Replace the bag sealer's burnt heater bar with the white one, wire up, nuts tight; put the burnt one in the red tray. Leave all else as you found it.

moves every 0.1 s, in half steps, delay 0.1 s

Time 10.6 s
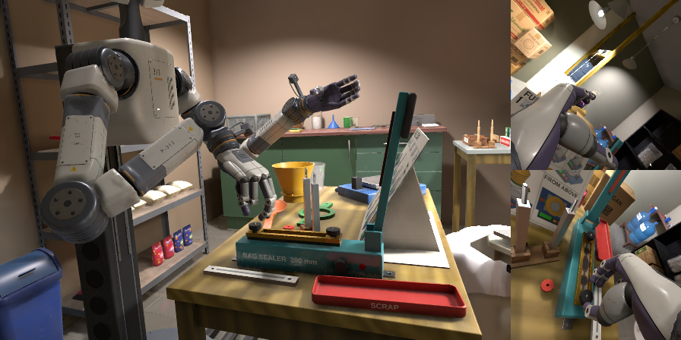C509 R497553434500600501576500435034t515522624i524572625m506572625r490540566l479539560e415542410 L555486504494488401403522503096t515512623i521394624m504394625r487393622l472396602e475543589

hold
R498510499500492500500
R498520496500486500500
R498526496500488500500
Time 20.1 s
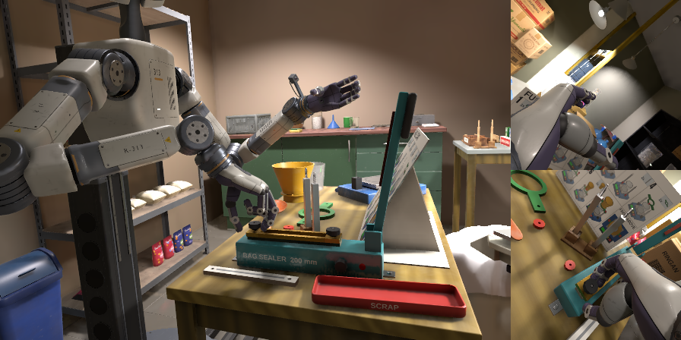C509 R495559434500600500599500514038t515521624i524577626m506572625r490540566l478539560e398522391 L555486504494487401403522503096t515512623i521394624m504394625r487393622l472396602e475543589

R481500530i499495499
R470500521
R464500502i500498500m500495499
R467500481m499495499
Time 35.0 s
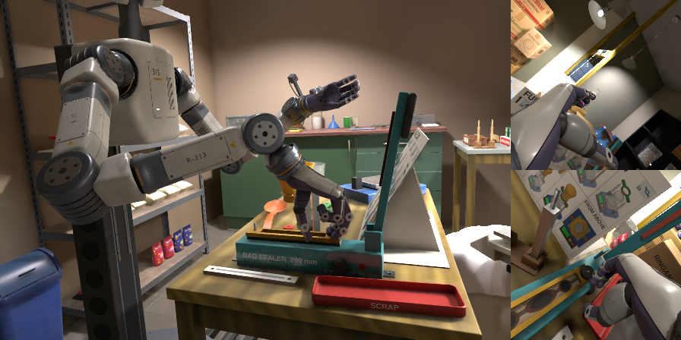C509 R529559412501600500599500513033t515521624i523568624m506571625r490541565l479539559e425528396 L555486503494488401403522503096t515512623i521394624m504394625r487393622l472396602e475543589

R523500534i502507501
R508500543i502505501
R496502544
R488500538i500499500
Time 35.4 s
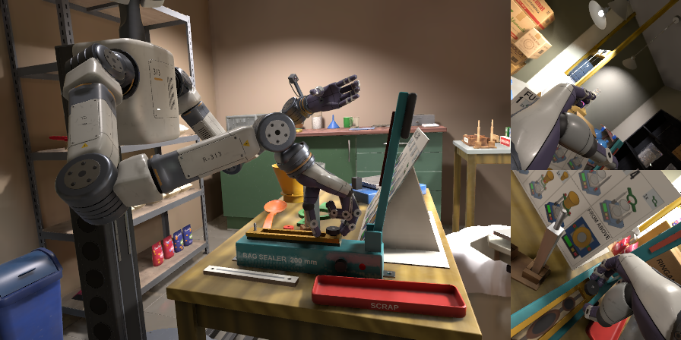C509 R533559419500600500599500514038t515521624i524577626m507573625r490541565l479539559e431529399 L555486504494488401403522503096t515512623i521394624m504394625r487393622l472396602e475543589

R479502529i500496499
R469502519m500496500
R463500500i500497500
R465502480m499493499
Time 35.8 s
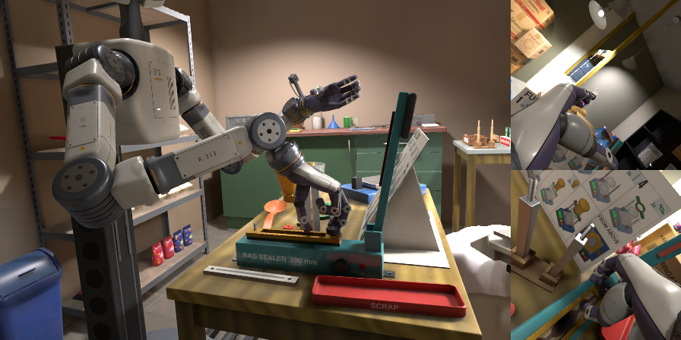C509 R529559424500600500599500514039t515521624i524573625m507577626r490541565l479539559e428531400 L555486504494488401403522503096t515512623i521394624m504394625r487393622l472396602e475543589

R480502463m498494499
R493502451m498494499
R505504445
R514506453m498503501
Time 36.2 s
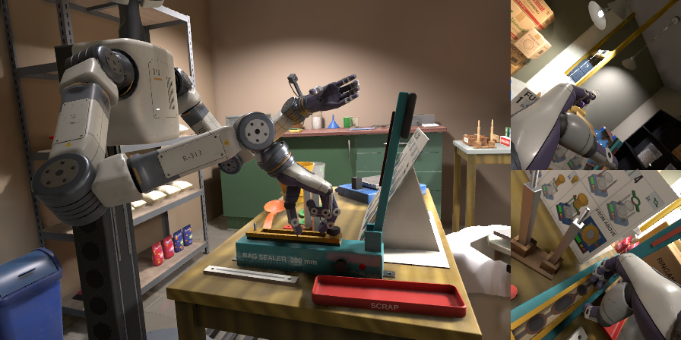C509 R525558418501600500599499514033t515521624i524572626m506567624r490541565l479539559e423529396 L555486504494487401403522503096t515512623i521394624m504394625r487393622l472396602e475543589

R524506463m499503501
R534504477i499508501m500503501
R539504501i500510501m501503500
R536502518i501512501m501502500
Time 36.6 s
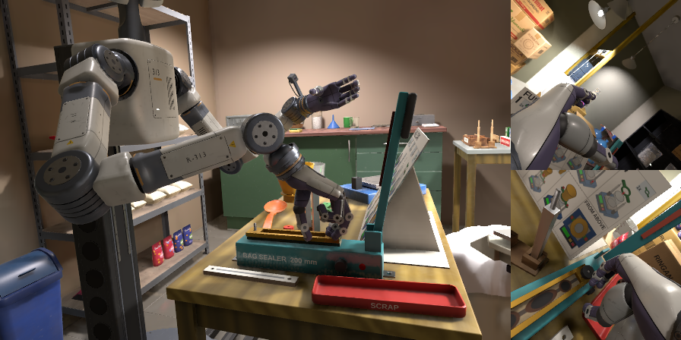C509 R530559412500600500599500514033t515521624i522568625m506571625r490541565l479539559e427528396 L555486503494488401403522503096t515512623i521394624m504394625r487393622l472396602e475543589

R523500534i501510501
R507500545i502506501
R497500542
R490500535i501497500
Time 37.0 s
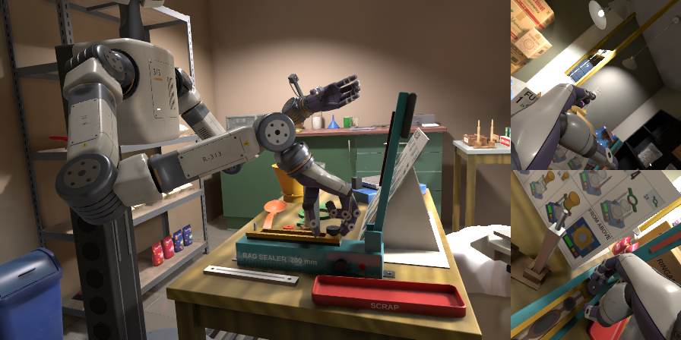C509 R533559420500600500599500514039t515521624i524578626m506573626r490541565l479539559e431530399 L555486504494488401403522503096t515512623i521394624m504394625r487393622l472396602e475543589

R477502528i500495500
R468500517
R464500499i499497499m500495499
R468500479m499494499
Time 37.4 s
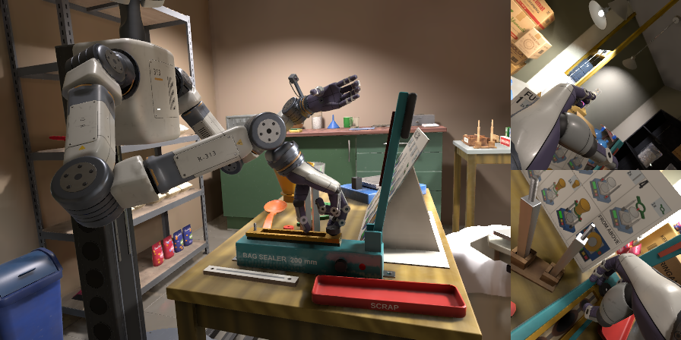C509 R528559424500600500599500514038t515521624i524573626m507575626r490541565l479539559e428531399 L555486504494487401403522503096t515512623i521394624m504394625r487393622l472396602e475543589

R481500464i500499500m499496499
R495502452m498496499
R505504445
R513506451m498505502
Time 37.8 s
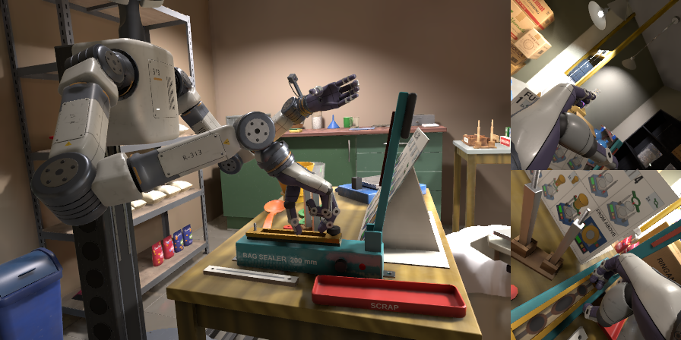C509 R525558418501600500599499514033t515521624i524572625m506566623r490541565l479539559e423529396 L555486504494487401403522503096t515512623i521394624m504394625r487393622l472396602e475543589

R524506463i500503500m499505502
R534504480i500507501m500503501
R539502501i500508501
R536502518i501510501m501501500
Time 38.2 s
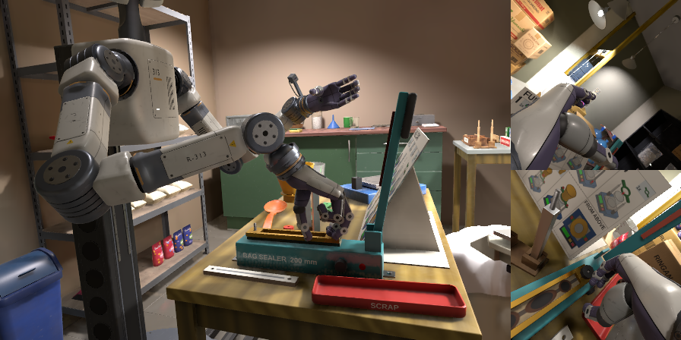C509 R530559412500600500599500514034t515521624i522569625m506572625r490541565l479539559e427527396 L555486503494488401403522503096t515512623i521394624m504394625r487393622l472396602e475543589

R523500534i502507501
R506500539
R496500539
R489500536i500497500
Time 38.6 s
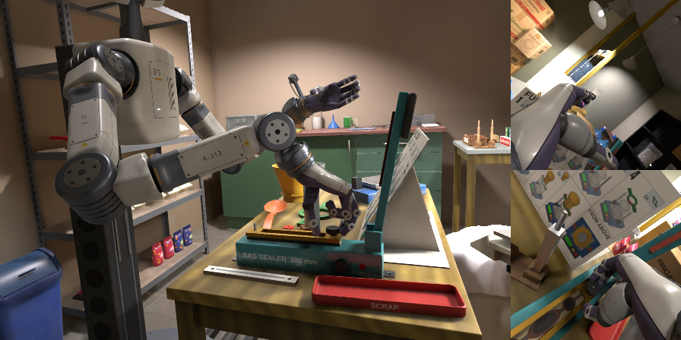C509 R533559419500600500599500514038t515521624i524576626m506573625r490541565l479539559e431529398 L555486504494488401403522503096t515512623i521394624m504394625r487393622l472396602e475543589

R477500528i499496500
R468500517m500497499
R465500497m500496499
R468500479m499495499
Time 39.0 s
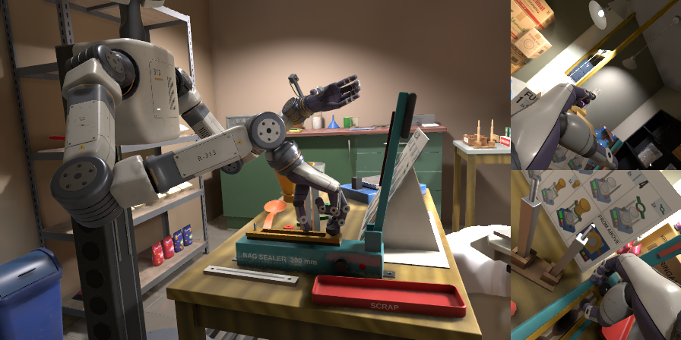C509 R527559424500600500599500514037t515521624i523572626m507574625r490541565l479539559e426530398 L555486504494487401403522503096t515512623i521394624m504394625r487393622l472396602e475543589

R482500463m499496499
R495502452m498497500
R505504449
R512504457m499504502
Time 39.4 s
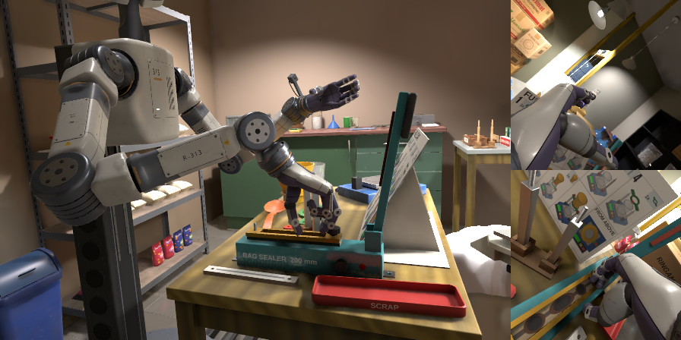C509 R525558417500600500599500514033t515521624i524569625m506569624r490541565l479539559e423528395 L555486504494488401403522503096t515512623i521394624m504394625r487393622l472396602e475543589

R525504466
R534502480i501506500m500502500
R539502501i501508501
R536502518i502509501m501501500
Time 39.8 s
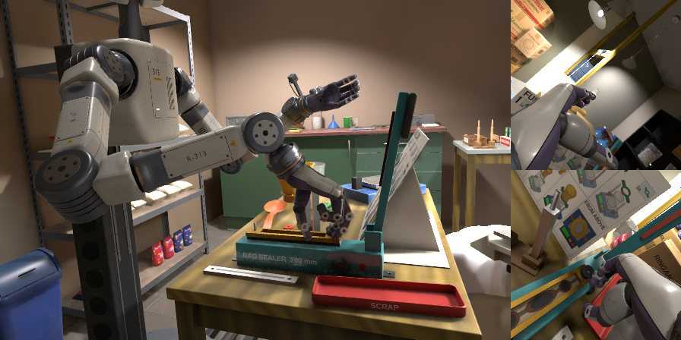C509 R529558412500600500599500514033t515521624i523568625m506572625r490541565l479539559e425527395 L555486503494488401403522503096t515512623i521394624m504394625r487393622l472396602e475543589

R523500534i502508501
R509500539
R510498524i501500500
R516498509i500497500
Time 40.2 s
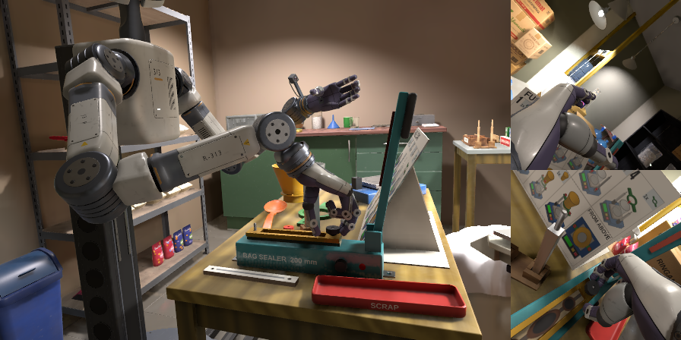C509 R533559418500600500599500514038t515521624i525577626m507572625r490541565l479539559e431529398 L555486504494487401403522503096t515512623i521394624m504394625r487393622l472396602e475543589

R514500501i499496500
hold
hold
hold
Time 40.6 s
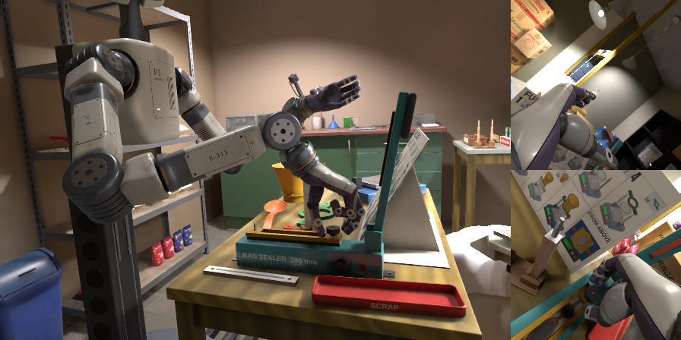C509 R535559419500600500599500514036t515521624i524573626m507572625r490541565l479539559e433529399 L555486504494488401403522503096t515512623i521394624m504394625r487393622l472396602e475543589

Rt500504501i500494500m500495500
R500500500
Rt500504500i500494500m500495500
Rt500506500i500494500m500495500
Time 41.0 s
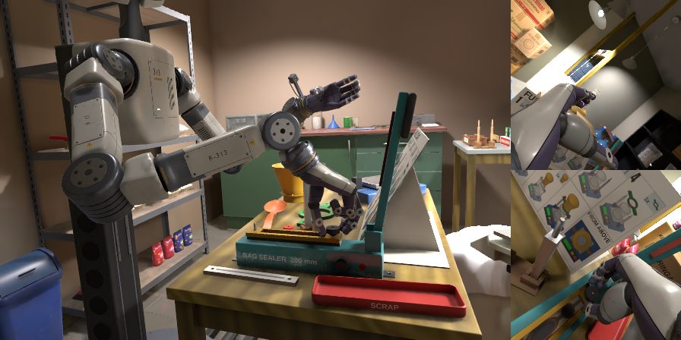C509 R535559419500600500599500514028t515524625i524567626m507568625r490541565l479539559e433529399 L555486504494488401403522503096t515512623i521394624m504394625r487393622l472396602e475543589

Rt500506500i500494500m500495500
Rt500505500i500494500m500495500
Rt500503499i500497499m500499499
Rt501509497i499496498m500497498r500500499l500500499
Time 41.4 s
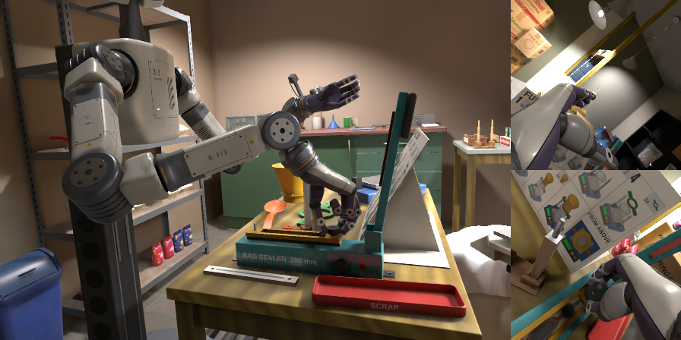C509 R535558419500600500599500514021t515527625i524563626m507564626r490541565l479539559e433529399 L555486504494488401403522503096t515512623i521394624m504394625r487393622l472396602e475543589

Rt502515495i499494497m499495497r499500497l501500497
Rt502516496i498493498m499493498
R500500500500484500500i498492498r500500497l501501497
R500498500500454500500t501514496r500500497
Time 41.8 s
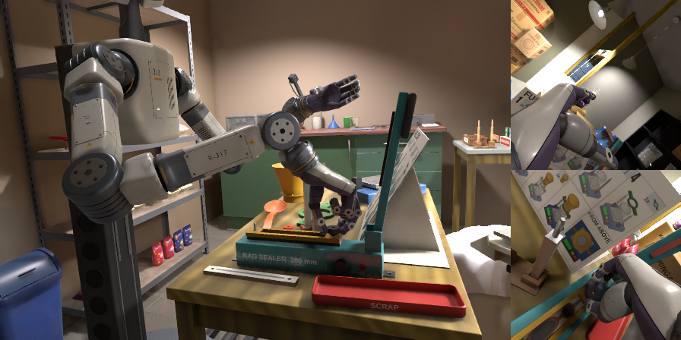C509 R535559419500600500599500515019t515529624i524563625m506564625r490541563l479539557e433529399 L555486504494488401403522503096t515512623i521394624m504394625r487393622l472396602e475543589

R501496498500448500500m500493497l500500498
R501494498501470498500r500500497l500500498
R500490500
R500484500m500494498r500501497l500501498
